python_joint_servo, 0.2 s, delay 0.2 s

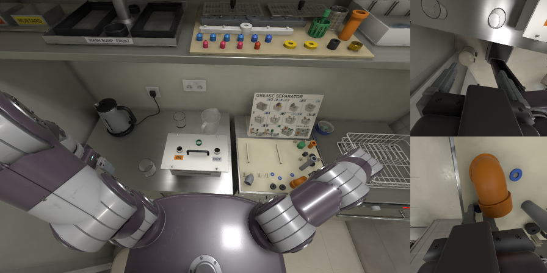R joints 59 75 22 58 0 25 -158, 295 -578 -4, 0 0 -100, 99 15 0, 20. L joints 53 -5 20 125 1 40 -54, 219 398 358, 1 0 -100, 0 -100 0, 94. Torso joints 940. Base. Camera 12 0 904, 55 2 -83, 3 -100 0
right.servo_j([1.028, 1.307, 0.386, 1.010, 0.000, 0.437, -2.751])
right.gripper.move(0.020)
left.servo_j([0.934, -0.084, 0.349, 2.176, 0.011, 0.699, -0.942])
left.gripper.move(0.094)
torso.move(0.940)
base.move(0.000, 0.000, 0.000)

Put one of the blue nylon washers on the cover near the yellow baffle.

right.servo_j([1.017, 1.011, 0.432, 1.224, 0.000, 0.475, -2.740])
right.gripper.move(0.000)
